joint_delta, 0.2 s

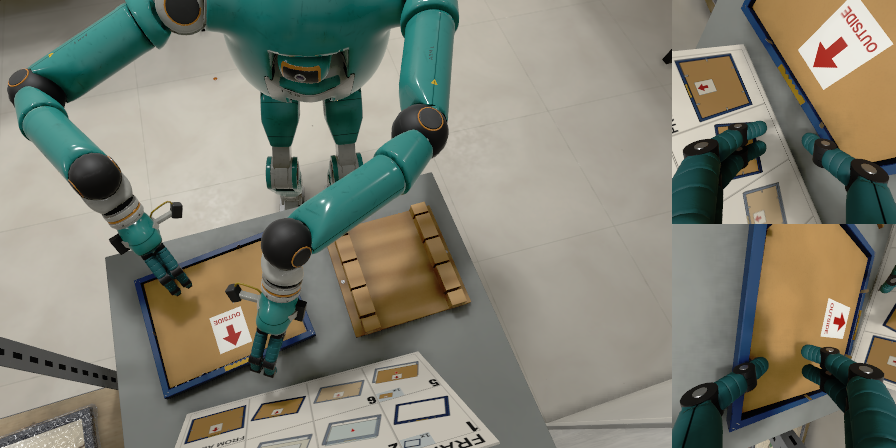R joints 58 75 -18 111 77 -70 8, 575 -264 43, 46 33 -82, 67 47 57, 34, tips 0 -25 145, 12 26 147, -12 26 147. L joints 115 19 -62 49 -119 71 -145, 725 -85 71, 49 -18 -85, -80 29 -53, 36, tips 0 27 145, 12 -26 146, -12 -26 146. Torso joints 368. Camera 852 1 858, -42 4 -91, 6 100 2

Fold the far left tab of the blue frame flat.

R498499499499498503498506t500493502i500500500m500500500 L503492498485496492500501t500500500i500500500m500500500
